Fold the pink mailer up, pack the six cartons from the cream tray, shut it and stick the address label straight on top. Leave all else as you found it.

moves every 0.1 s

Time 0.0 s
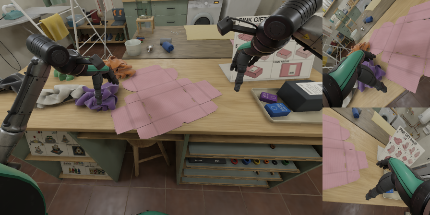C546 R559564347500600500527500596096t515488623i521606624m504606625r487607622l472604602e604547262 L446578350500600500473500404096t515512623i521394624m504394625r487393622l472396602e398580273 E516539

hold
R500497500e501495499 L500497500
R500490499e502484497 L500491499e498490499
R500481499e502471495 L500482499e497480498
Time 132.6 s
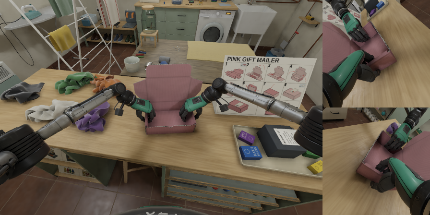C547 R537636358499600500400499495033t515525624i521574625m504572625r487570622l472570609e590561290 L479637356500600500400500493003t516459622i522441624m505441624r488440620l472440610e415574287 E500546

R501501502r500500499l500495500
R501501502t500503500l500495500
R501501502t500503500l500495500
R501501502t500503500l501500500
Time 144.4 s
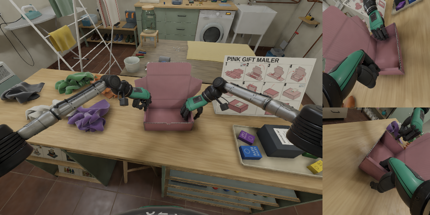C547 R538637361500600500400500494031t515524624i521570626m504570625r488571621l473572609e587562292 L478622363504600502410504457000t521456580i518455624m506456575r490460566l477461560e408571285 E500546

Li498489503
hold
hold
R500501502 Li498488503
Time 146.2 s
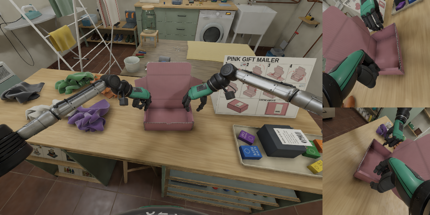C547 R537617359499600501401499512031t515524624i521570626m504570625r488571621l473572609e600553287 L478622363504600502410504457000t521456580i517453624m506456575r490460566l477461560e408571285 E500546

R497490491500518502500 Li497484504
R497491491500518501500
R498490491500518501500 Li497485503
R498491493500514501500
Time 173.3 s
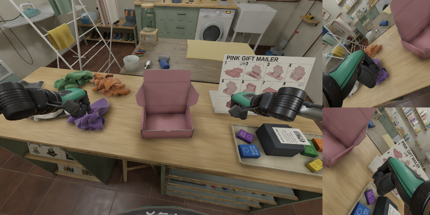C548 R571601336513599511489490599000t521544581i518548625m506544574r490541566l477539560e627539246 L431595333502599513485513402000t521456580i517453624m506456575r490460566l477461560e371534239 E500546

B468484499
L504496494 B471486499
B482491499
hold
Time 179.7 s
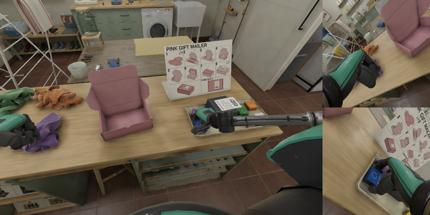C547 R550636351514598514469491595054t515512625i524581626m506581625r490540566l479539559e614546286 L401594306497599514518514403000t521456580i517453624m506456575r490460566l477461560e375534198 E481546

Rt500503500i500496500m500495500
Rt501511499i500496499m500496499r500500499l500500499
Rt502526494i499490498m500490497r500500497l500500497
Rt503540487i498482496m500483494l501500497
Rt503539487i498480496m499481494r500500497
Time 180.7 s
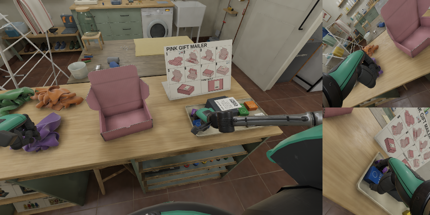C547 R549637351514598514469491595044t515519624i523578625m506578625r490540560l479540554e614546286 L401594306497599514518514403000t521456580i517453624m506456575r490460566l477461560e375534198 E481546

R500483500t503534489i499481496r500501497l500501498
R499467500t503533490m500482495l500501498
R494454500500499500500t503532491i498483497m499483496
R487450500t502531491m499484496r500501499l500501499
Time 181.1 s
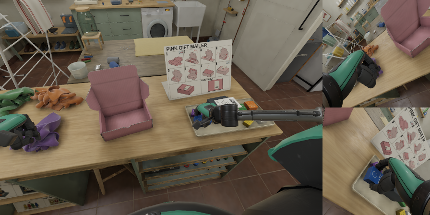C547 R549626351513598514469491595044t515518624i524577625m507577625r490541557l478541552e616541283 L401594306497599514518514403000t521456580i517453624m506456575r490460566l477461560e375534198 E481546

R473455501500498500500t502530492i498484497
R462465501t502529492i499484497r500502499
R452476502t502528492
R448484503500499499500m499485495e474519536
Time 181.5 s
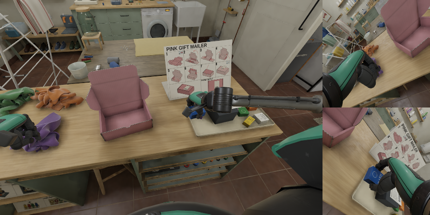C547 R535611351513598514468491594044t515518624i524577625m506577625r490543556l478542551e613543288 L401594306497599514518514403000t521456580i517453624m506456575r490460566l477461560e375534198 E481546

R445491502500498499500t502530492
R445494502500498500500t503532491i498483497m499484495
R445497501t503534490i498482497m500483495
R446497501500499500500
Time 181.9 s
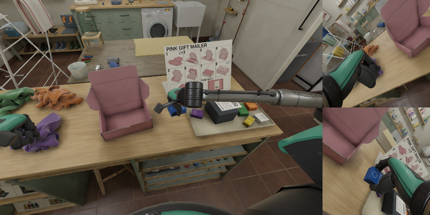C547 R514609352513598514466491593044t515518624i523577625m506577625r490543556l478542551e599552303 L401594306497599513518514403000t521456580i517453624m506456575r490460566l477461560e375535198 E481546

R446498498
R446499494501498500500e454513525
R446500489
R448501485t503532490i499483496m499484495
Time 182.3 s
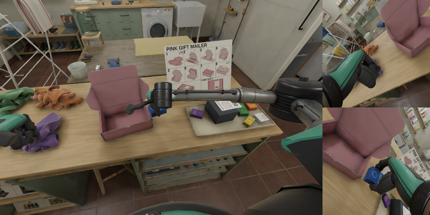C547 R492608350513598515464491593044t515518624i523577626m506577625r490543556l478542551e580558313 L401594306497599513518514403000t521456580i517453624m506456575r490460566l477461560e375534198 E481546

R448502483
R448502484
R447502486e447508507
R446504488e447506503
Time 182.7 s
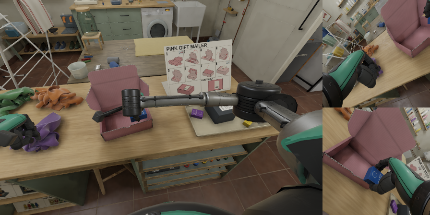C547 R471609344513598515464491593044t515518624i524577625m506577625r490543556l478542551e560563317 L401594306497599513518514403000t521456580i517453624m506456575r490460566l477461560e375534198 E481546

R446505492t503534490e447504500
R447507496e448504495
R451510508e452502493
R457512517500499501500e459500492
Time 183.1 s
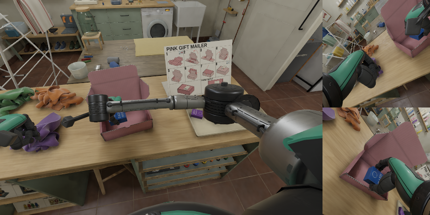C547 R450612343514598514464491593044t515518624i524577625m506577625r490543556l478542551e539564316 L401594306497599514518514403000t521456580i517453624m506456575r490460566l477461560e375534198 E481546

R474509516
hold
hold
hold
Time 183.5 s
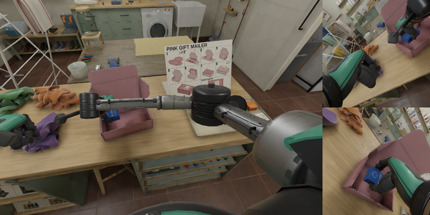C547 R443615347513598514463491593044t515518624i524577625m506577625r490543556l478542551e532564314 L401594306497599513518514403000t521456580i517453624m506456575r490460566l477461560e375534198 E481546

R501500500
R498506505t503533491
R493516513500501500500
R492526515500502500500
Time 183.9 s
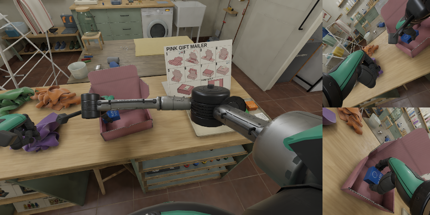C547 R442617349513598514463491593044t515518624i524577625m506577625r490543556l478542551e531565313 L401594306497599514518514403000t521456580i517453624m506456575r490460566l477461560e375534198 E481546

R494532510
R498535503
R500534500
R501529499e495508493
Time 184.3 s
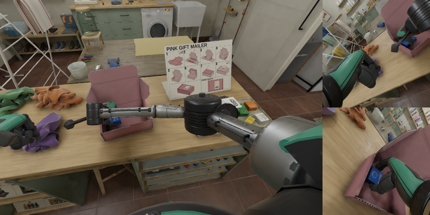C547 R441631352513598514465491593044t515517624i524576625m506577625r490543556l478542551e527569309 L401594306497599514518514403000t521456580i517453624m506456575r490460566l477461560e375534198 E481546

R501520500
R500511500
hold
R500500500
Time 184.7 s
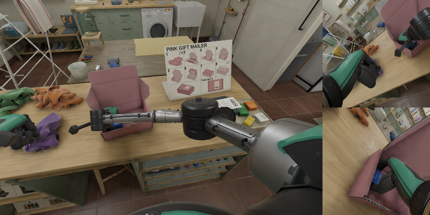C547 R441637352513598514465491593044t515517624i524576625m506577625r490543556l478542551e526571308 L401594306497599514518514403000t521456580i517453624m506456575r490460566l477461560e375535198 E481546

R500499500500501500500
hold
hold
R500500500t502525494i499488498m500488497
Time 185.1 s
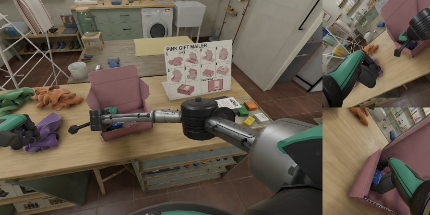C547 R441637352513598514466491593044t515517624i524576625m506577625r490543556l478542551e525571308 L401594306497599514518514403000t521456580i517453624m506456575r490460566l477461560e375535198 E481546

Rt501509499i500496500m500496500
Rt500499500i500501500m500501500
Rt500499500i500501500m500501500
Rt500499500i500502500m500502500
Rt500498500i500502500m500502500
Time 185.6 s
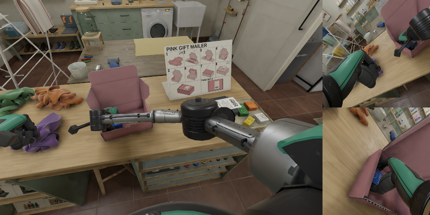C547 R441637352513598514465491593049t515515625i524579625m506579625r490543556l478542551e525571308 L401594306497599514518514403000t521456580i517453624m506456575r490460566l477461560e375535198 E481546

Rt500494500i500505500m500505500r500499501l500499501
Rt500492500i500506500m500506500r500499502l500500503
Rt500495500i500504500m500504500r500498506l500499503
Rt500499500i500501500m500501500r500499504l501498506
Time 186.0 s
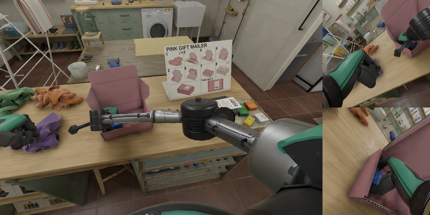C547 R441637352513598514465491593061t515508625i524584625m506585625r490541560l478541554e525571308 L401594306497599514518514403000t521456580i517453624m506456575r490460566l477461560e375535198 E481546

Rr500497504
Rr500498503l500500503
Rt500501500r500499503l500500502
hold
hold
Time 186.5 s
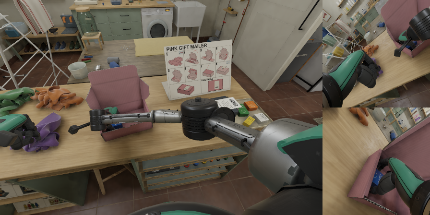C547 R441637352513598514465491593060t515509625i524584625m506584625r490539564l478539559e525571308 L401594306497599514518514403000t521456580i517453624m506456575r490460566l477461560e375535198 E481546

R501476500r500501501l501500501
R501454499r500501501
R504440495500502500500r500501501e511480516
R512446488500504499500e513482514
